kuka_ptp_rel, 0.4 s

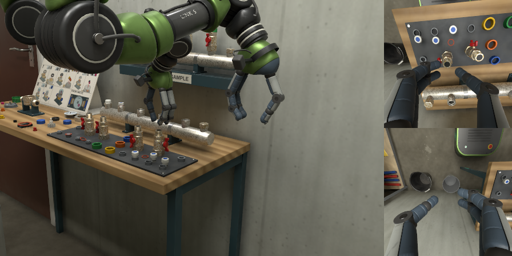R joints 9 -12 120 -39 -95 -111, 378 -335 195, 0 0 -100, -8 100 0, 37, tips 0 -28 146, 12 27 147, -12 27 147. L joints -39 12 79 -36 -110 -67, 449 2 113, 0 0 -100, 16 99 0, 27, tips 0 22 146, 12 -22 146, -12 -22 147. Torso joints 790. Base. Camera -298 -688 375, 77 58 -28, 61 -79 3

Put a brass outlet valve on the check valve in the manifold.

L: PTP_REL {A1 0.06, A2 0.36, A3 -5.10, A4 1.16, A5 4.18, A6 3.11}
L: GRIP(27.4)
